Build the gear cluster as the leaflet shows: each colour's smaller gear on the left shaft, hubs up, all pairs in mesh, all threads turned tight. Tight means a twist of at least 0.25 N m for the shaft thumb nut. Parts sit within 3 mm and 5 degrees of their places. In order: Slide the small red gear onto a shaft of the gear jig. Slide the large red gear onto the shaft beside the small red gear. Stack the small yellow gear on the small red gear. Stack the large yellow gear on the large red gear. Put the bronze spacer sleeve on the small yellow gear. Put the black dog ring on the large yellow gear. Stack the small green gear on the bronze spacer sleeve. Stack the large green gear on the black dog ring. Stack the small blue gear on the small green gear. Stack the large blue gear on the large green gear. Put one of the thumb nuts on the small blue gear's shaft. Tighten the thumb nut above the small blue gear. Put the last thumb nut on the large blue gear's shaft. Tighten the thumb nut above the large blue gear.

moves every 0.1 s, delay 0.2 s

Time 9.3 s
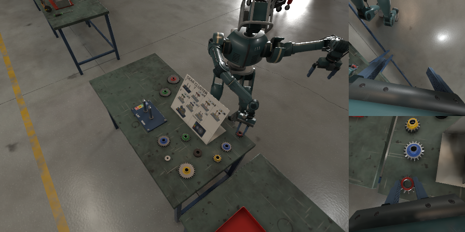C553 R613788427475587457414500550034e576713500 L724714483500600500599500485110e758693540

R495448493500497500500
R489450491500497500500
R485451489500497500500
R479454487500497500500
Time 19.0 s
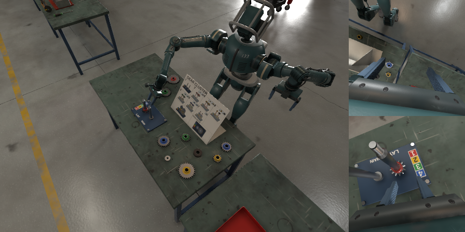C553 R456788500454586479458500591050e501714580 L647714428500600500573500432110e708693456

R516494543500517499500e500490530
R516496545501518500500
R516498545501518500500
R517499543500517500500
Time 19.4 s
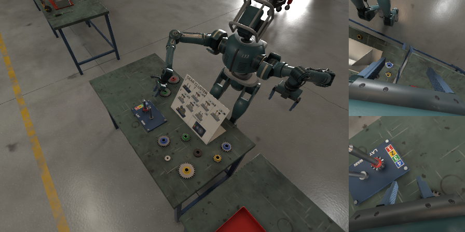C553 R463786517451586489479501598050e501711591 L647714428500600500573500432110e708693456

R519500543500517500500
R520501542501517499500
R522501541501517499500e505502523
R524502541501518500500e506507526
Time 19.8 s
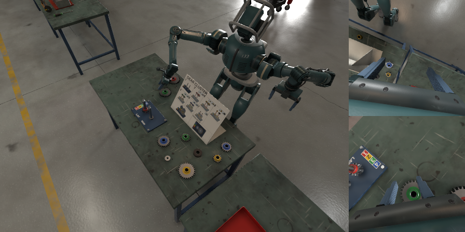C553 R471785536450586502505501600050e502711604 L647714428500600500573500432110e708693456

R525503540500518500500
R526503539500517499500
R526503538501517500500
R527504538501517500500
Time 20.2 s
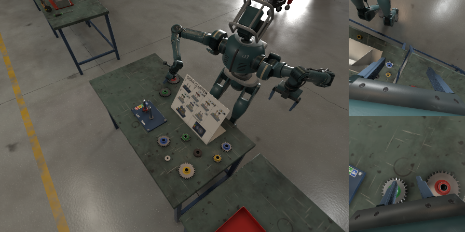C553 R482786554452587515532501595050e505715616 L647714428500600500573500432110e708693456

R526504536500516499500
R522504531500514499500
R515503523501509500500
R509501514501504500500
